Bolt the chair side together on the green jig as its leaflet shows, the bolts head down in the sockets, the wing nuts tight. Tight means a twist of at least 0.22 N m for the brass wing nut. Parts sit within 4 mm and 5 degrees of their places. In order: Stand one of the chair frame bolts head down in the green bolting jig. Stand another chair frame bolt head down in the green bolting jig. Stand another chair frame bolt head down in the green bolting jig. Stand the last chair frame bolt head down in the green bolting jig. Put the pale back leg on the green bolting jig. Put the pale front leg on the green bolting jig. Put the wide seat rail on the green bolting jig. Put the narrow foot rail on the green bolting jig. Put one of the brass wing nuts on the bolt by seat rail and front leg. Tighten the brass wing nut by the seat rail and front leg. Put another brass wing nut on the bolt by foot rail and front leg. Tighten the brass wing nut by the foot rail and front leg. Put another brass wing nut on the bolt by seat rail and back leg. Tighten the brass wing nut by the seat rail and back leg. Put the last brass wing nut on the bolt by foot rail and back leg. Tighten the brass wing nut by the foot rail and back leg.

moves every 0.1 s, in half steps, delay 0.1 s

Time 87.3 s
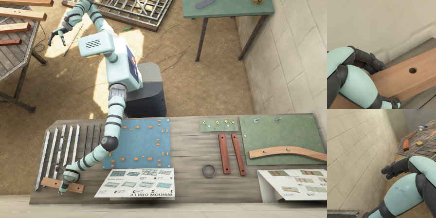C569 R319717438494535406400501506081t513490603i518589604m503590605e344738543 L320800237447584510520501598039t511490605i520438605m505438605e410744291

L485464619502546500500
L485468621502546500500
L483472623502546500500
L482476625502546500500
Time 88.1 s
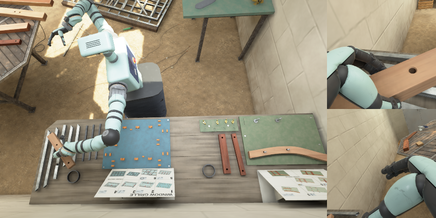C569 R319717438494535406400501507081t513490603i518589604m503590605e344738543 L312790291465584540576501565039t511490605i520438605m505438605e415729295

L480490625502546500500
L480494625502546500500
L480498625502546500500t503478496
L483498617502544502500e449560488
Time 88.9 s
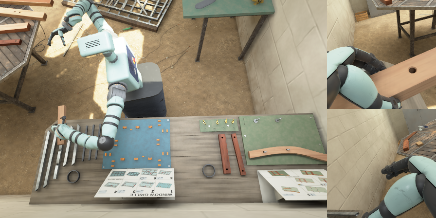C569 R318717439494535406400501507081t513490603i518589604m503590605e344738543 L305790330489584553598501519039t512490605i520438605m505438605e404744291

hold
hold
L500498502
hold
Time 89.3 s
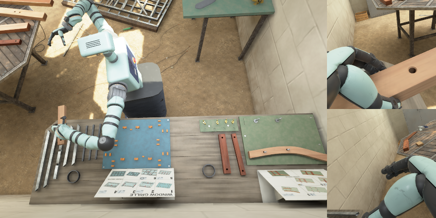C569 R319717438494535406400501507081t513490603i518589604m503590605e344738543 L305790330489584554598501519039t512490605i520438605m505438605e404745291

L502496500
hold
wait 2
B499501501
B495503506
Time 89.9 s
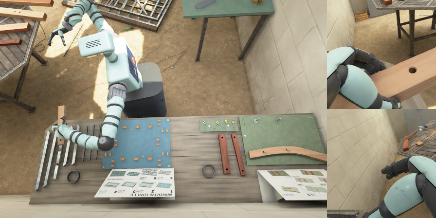C569 R319717438494535406400501506081t513490603i518589604m503590605e344738543 L305790330489584554598501519039t512490605i520438605m505438605e404745291

B490506512
B485509519
B480511525
B474514531
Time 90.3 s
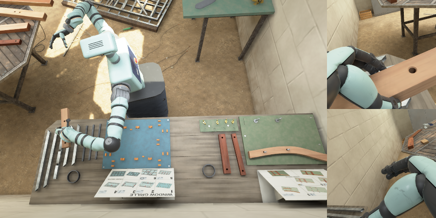C569 R323718432498535406400501502081t513490603i518589604m503590605e345738539 L315790324487584553597501524039t512490605i520438605m505438605e413745289

B469517537
B465519543
B460521549
B456524553
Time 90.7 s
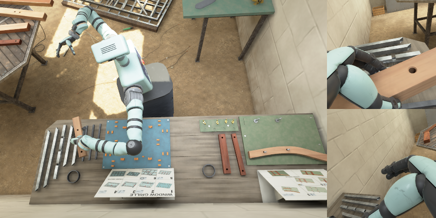C569 R339718416510535407401501490081t513490603i518589604m503590605e347738526 L344790307480584551594501535039t512490605i520438605m505438605e443745285

B452526557
B449527562
B446528566
B443529569
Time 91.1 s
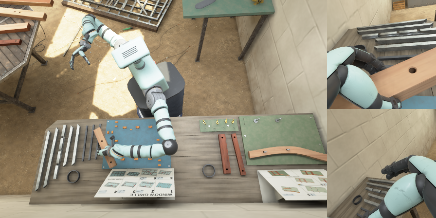C569 R367717396527535410404501472081t513490603i518589604m503590605e354738506 L391790289471584547586501552039t512490605i520438605m505438605e491745286

B440530571
B438531573
B437532575
B437532576
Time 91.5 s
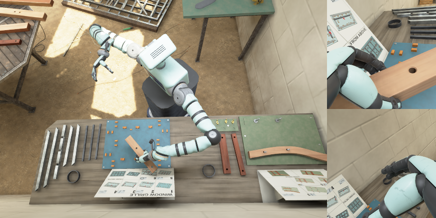C569 R404717378546535418413501451081t513490603i518589604m503590605e367738483 L452790280461584539572501570039t512490605i520438605m505438605e549745299

B436532577
B436532576
B437532576
B438532575
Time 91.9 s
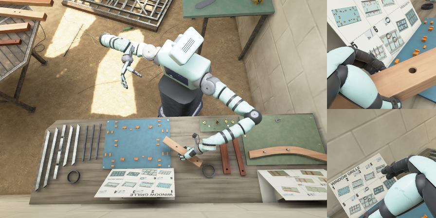C569 R448717370564535432427501432081t513490603i518589604m503590605e386738463 L517790286453583529553501584039t512490605i520438605m505438605e607745326

B439531573
B441530570
B443529568
B446528565
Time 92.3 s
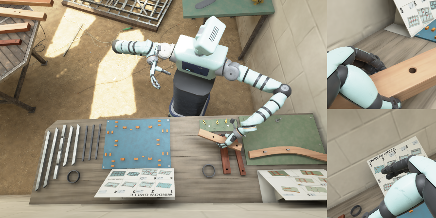C569 R489717371578535447444501417081t513490603i518589604m503590605e408738448 L575790305448583518533501594039t512490605i520438605m505438605e654745364

B450526560
B454524556
B457523552
B461521547
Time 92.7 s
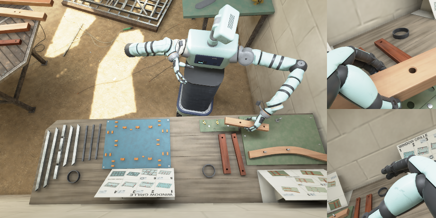C569 R522717379586535463460501408081t513490603i518589604m503590605e429738440 L619790330446584508515501599039t512490605i520438605m505438605e686745404

B466519542
B471516536
Lt504477496i498511498 B475513530
B480511523
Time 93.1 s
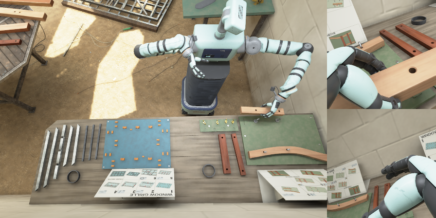C569 R543717388590535473472501404081t513490603i518589604m503590605e445738436 L646790351445583501503501600039t512490605i520438605m505438605e704745435

B486508517
B491505511
hold
Lt501477496
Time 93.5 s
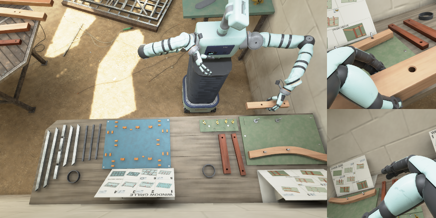C569 R551717392591535478476501403081t513490603i518589604m503590605e451738435 L655790360445584498498501600039t514490605i519438605m505438605e711745449

hold
hold
hold
hold
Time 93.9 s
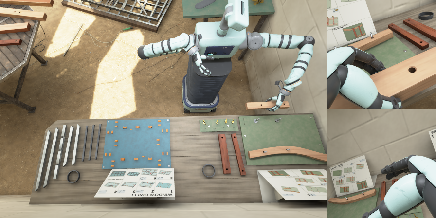C569 R550718391591535478476501403081t513490603i518589604m503590605e452738435 L654790359445584499498501600039t513490605i519438605m505438605e711745449

hold
hold
hold
Lt501478496m501510498 E494500
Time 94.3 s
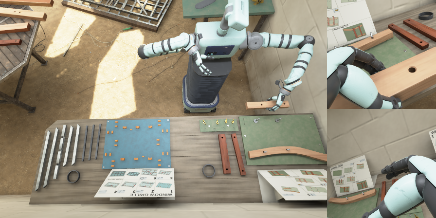C569 R550717392591535478476501403081t513490603i518589604m503590605e452738436 L654790359445584499498501600039t513490605i519438605m505438605e711745449

E475499
E445497
E412496
E384495
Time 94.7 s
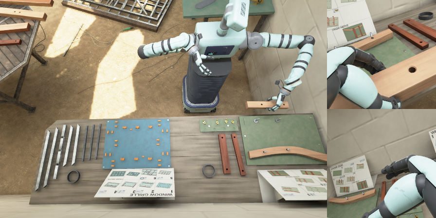C569 R550717392591535478476501403081t513490603i518589604m503590605e452738436 L654790359445584499499501600039t512490605i519438605m506438606e711745449

E365494
E357493
E362494
E378494
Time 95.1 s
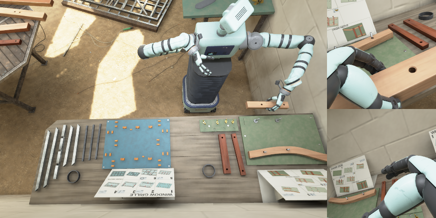C569 R550717392591535478476501403081t513490603i518589604m503590605e452738436 L654790359445584499498501600039t512490605i519438605m506438606e711745449

E404496
E439497
hold
hold
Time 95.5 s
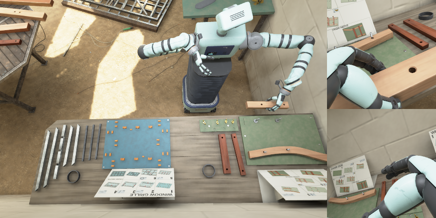C569 R550717392591535478476501403081t513490603i518589604m503590605e452738436 L654790359445584499498501600039t512490605i519438605m506438606e711745449

hold
hold
hold
hold
L499500464
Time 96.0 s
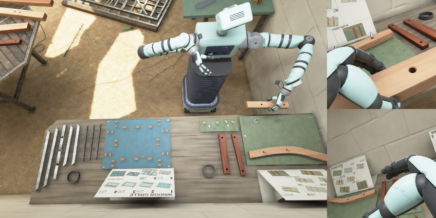C569 R550717392591535478476501403081t513490603i518589604m503590605e452738436 L654790359445584499498501600039t512490605i519438605m506438606e711745449

L499508428
L499518428i500510498m499511496
L499520445
L497514463498498499500
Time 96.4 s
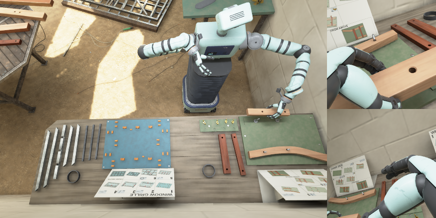C569 R550718391591535478476501403081t513490603i518589604m503590605e452738435 L654793346445583499499500600039t512490605i520438605m506438605e708755439

L499508478
L499502489
L498500493
hold
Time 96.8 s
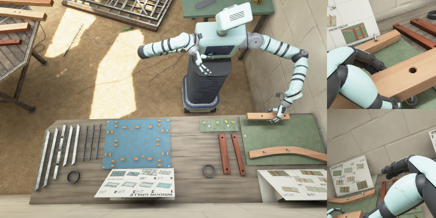C569 R550717392591535478476501403081t513490603i518589604m503590605e452738436 L654796341445584499498501600039t512490605i520438605m506438605e706759434

hold
L499496502
hold
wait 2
L501494504
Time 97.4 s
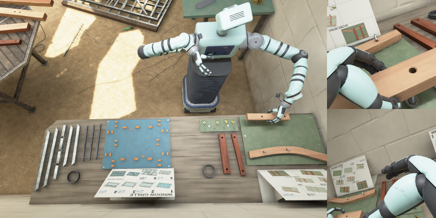C569 R550717392591535478476501403081t513490603i518589604m503590605e452738436 L654796340445584498498501600039t512490605i520438605m506438605e706760433

hold
hold
hold
L497502501501500498500
L497508501499498496500
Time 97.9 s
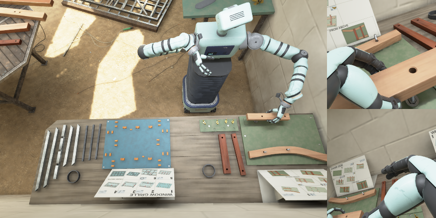C569 R550717392591535478476501403081t513490603i518589604m503590605e452738436 L654796341445584498498501600039t512490605i520438605m506438605e706760434

L498508499499498496500
L497506501
L499506502501500498500
L501504503
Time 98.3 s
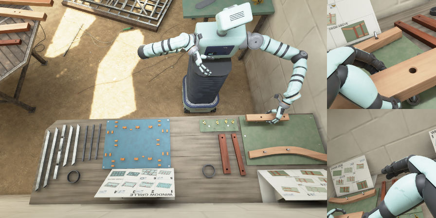C569 R550717392591535478476501403081t513490603i518589604m503590605e452738436 L654799340447585498497501600039t512490605i520438605m506438605e706760433

L499504502
L499504504
L499508504
L499510502t503477495
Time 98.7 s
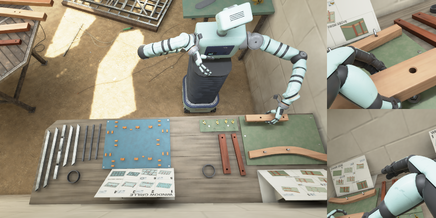C569 R550717392591535478476501403081t513490603i518589604m503590605e452738436 L654801340448585498497500600039t512490605i520438605m506438605e705761433

L499504502
hold
hold
L499508502
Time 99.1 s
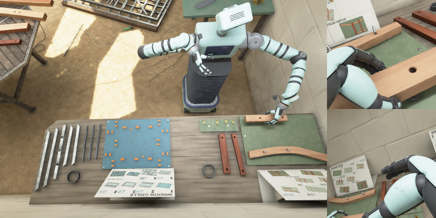C569 R550717392591535478476501403081t513490603i518589604m503590605e452738436 L654803340448585498497500600039t512490604i520438605m506438605e705762433

L499520502
L499524502
L499524502
L499522502
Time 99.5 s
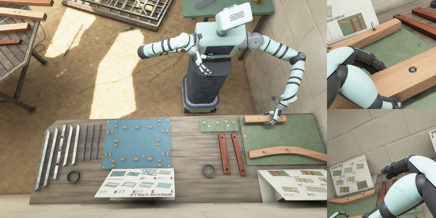C569 R550717392591535478476501403081t513490603i518589604m503590605e452738436 L654807340448585498497500600039t513490604i520438605m506438605e705764433

L499520504
L499516504
L499508502
hold
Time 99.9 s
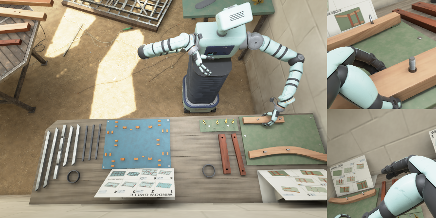C569 R550717392591535478476501403081t513490603i518589604m503590605e452738436 L654813340448585498497500600039t513490604i520438605m506438605e705767432

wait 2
L499498502t502483498i499508499m499508498
Lt501494500i500503500m500503500
Lt500501500i500499500m500499500
Lt500501500i500499500m500499500
Lt500501500i500498500m500498500
Lt500502500i500498500m500498500
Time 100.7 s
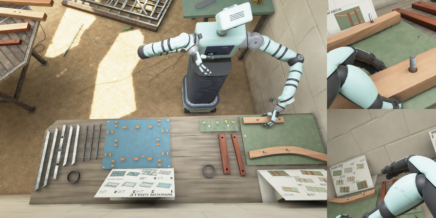C569 R550717392591535478476501403081t513490603i518589604m503590605e452738436 L654813340448585498497500600044t513493604i521436606m506436606e704768432

Lt500505500i500493500m500493500
Lt500508500i500488500m500489500
Lt500505500i499490500
Lt500501500
hold
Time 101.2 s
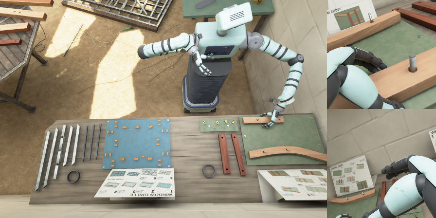C569 R550717392591535478476501403081t513490603i518589604m503590605e452738436 L654813340448585498497500600060t513499604i521426606m506427606e704768432

hold
L499490502t500499500
L499468502
L499446502
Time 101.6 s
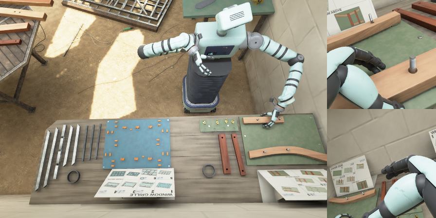C569 R550717392591535478476501403081t513490603i518589604m503590605e452738436 L654812340448585498497500600060t513498604i520424606m506425606e705767432

L497438503
L491438501499502497500
L466446493491518489500
L439458486482534477500
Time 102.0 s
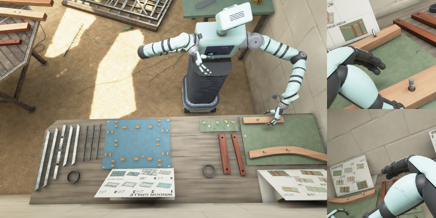C569 R550717392591535478476501403081t513490603i518589604m503590605e452738436 L652799340450586498500502600060t513497604i520424606m506425606e705762432

L422466482478542472500
L414470480477546469500
L414474480477546469500
L413478484474546470500
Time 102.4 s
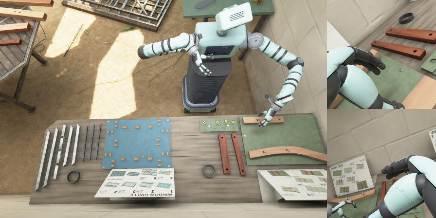C569 R550717392591535478476501403081t513490603i518589604m503590605e452738435 L636793335470595497534514593060t513497604i520424606m506425606e698763421

L415482484473546472500
L415484482473546472500
L415486482473546472500
L416488485471546472500
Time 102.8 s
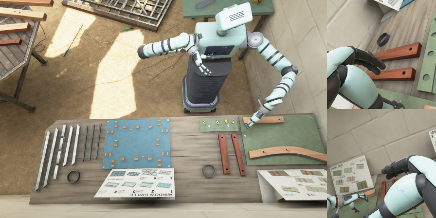C569 R550717392591535478476501403081t513490603i518589604m503590605e452738436 L617790330489598485568519571060t513497604i520424606m506425606e687764409

L416490485471546474500
L416492485470546475500
L416496485470546475500
L418500486470546475500
